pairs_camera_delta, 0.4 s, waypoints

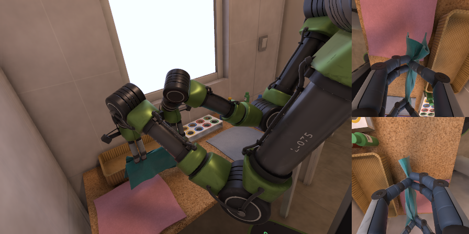R -3 86 639, 14 88 45, 52 33 -79, 0, tips 0 -5 141, 12 7 144, -12 7 144. L -129 137 577, 14 88 45, -52 -33 79, 0, tips 0 6 141, 12 -8 145, -12 -9 145. Base. Camera 517, -13 -88 -45

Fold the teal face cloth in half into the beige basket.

R: position x=-35 y=+1 z=+13 rotation rx=+1.4 ry=-0.5 rz=+0.5 thumb thumb_x=+0 thumb_y=+17 thumb_z=-9 index index_x=+0 index_y=-15 index_z=-7 middle middle_x=+0 middle_y=-16 middle_z=-8 | L: position x=-35 y=+1 z=+14 rotation rx=+1.3 ry=-0.6 rz=+0.9 thumb thumb_x=+0 thumb_y=-17 thumb_z=-10 index index_x=+0 index_y=+16 index_z=-8 middle middle_x=+0 middle_y=+16 middle_z=-8
